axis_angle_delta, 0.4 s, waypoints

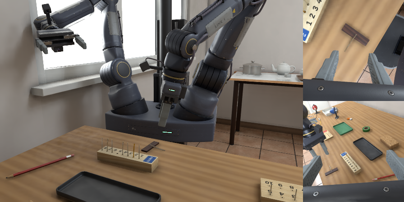R 357 -231 1108, 56 77 -32, 79 -61 -9, 110. L 357 88 901, -3 -24 -97, -96 -25 9, 50. Camera 1014 258 1124, -93 -29 -24, -30 96 -1

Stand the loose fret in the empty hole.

right position: 0.0 0.0 0.0; rotation: 0.17 -0.73 0.66 0.1
left position: 0.3 -2.5 -4.3; rotation: 0.59 -0.11 -0.80 28.8
